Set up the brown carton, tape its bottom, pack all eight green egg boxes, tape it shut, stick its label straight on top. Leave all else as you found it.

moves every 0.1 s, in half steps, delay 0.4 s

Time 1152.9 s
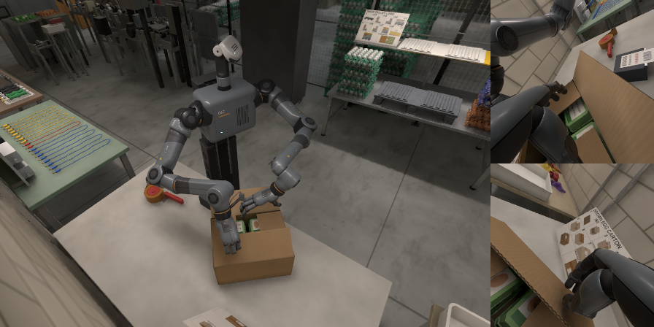C543 R483730374500600503531503405009t517535623i525560625m506560625r486560621e399702443 L508730420496600496599505515096t516537606i532370606m506369608r480369604e569683504

L495486606493492502500
L504506604492490501500
Rt498488502 L519532594488488499500
L530552573488488499500
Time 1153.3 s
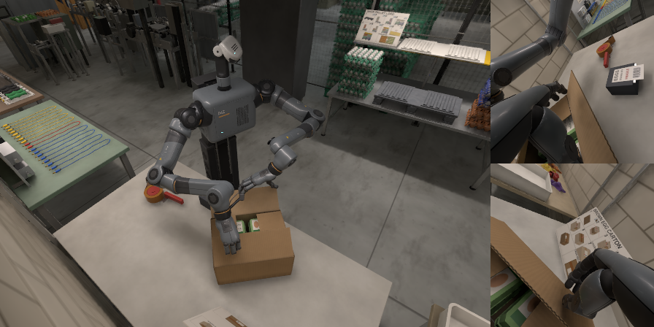C543 R483730374500600503531503405009t517534623i525560625m506560625r486560621e399702443 L506722441493599491598508518096t516537606i532370606m506369608r480369604e582683520

L537564543488488499500
L544576511488488496500
Rt499488502 L548584489489486494500
L548586473488486493500
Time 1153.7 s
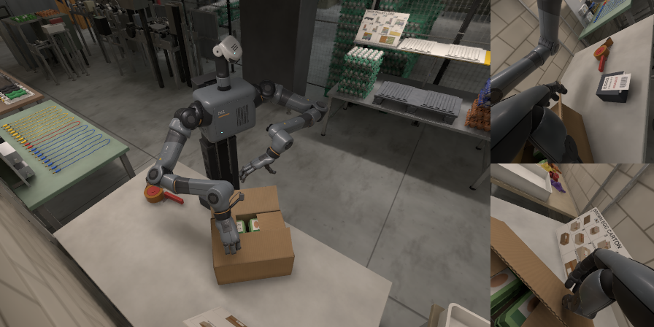C543 R482730374500600503531503405009t517534623i525560625m506560625r486560621e399702443 L507723462494598483596510525096t516537606i532370606m506369608r480369604e590684543

L541584466484486491500
L531548463489488492500
Rt499490502 L515486461498494496500
L506444459503498500500
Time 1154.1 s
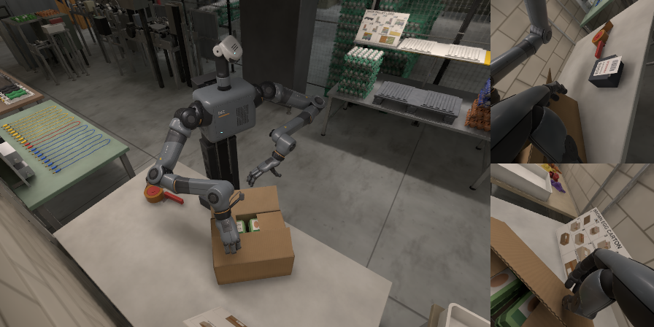C543 R483730374500600503531503405011t517533624i525560625m506560625r486560621e399702443 L517738466498597474593511534096t516537606i532370606m506369608r480369604e590687558

Rt499491502 L502430461504498501500
L505436461507498500500
L503446460510500503500
Rt499492501 L503452457510500503500r500499500
